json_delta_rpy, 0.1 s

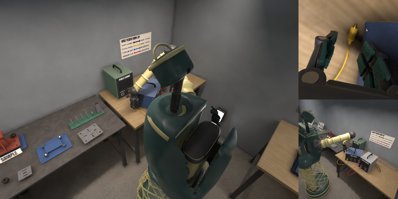R 672 -265 78, 18 -14 -97, 18 -97 17, 53. Base. Camera -216 487 1124, 51 -57 -64, -74 -68 1

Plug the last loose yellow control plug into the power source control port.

{"arm": {"position": {"x": 2.2, "y": -3.6, "z": -7.4}, "rotation": {"roll": 0.2, "pitch": -0.2, "yaw": -0.2}, "grip": 0.39}}
